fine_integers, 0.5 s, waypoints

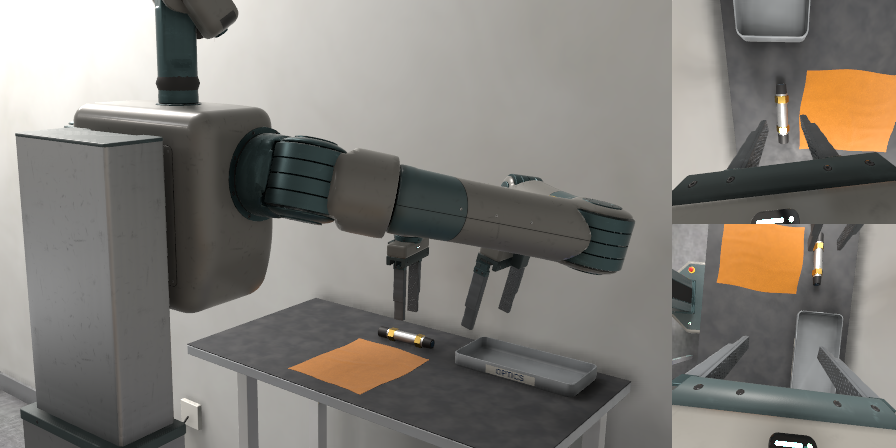R 619 -259 148, 2 24 -97, 100 -8 0, 128. L 705 -14 81, -1 0 -100, -99 -13 1, 60. Base. Camera -787 -948 677, 78 59 -22, 61 -80 0
61920,-25929,14807,-21778,-20046,-2668,12800,70523,-1437,8058,23534,-20731,-176,5997,0,0,0

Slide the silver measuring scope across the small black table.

61908,-25901,14843,-21774,-20045,-2671,12800,70612,-1510,5601,22568,-21872,-25,5997,9,13,1
